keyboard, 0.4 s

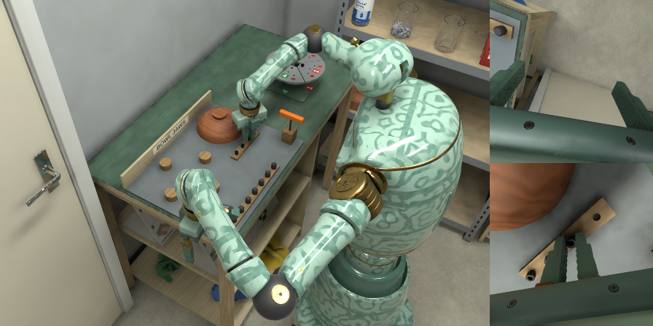R 37 1142 1175, 0 100 1, 88 -1 48, 13. L -90 1010 665, 1 100 0, -39 0 -92, 110. Base. Camera 1178, 2 74 68, 100 -2 0

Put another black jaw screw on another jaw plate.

R> d1 r13 w2 x13
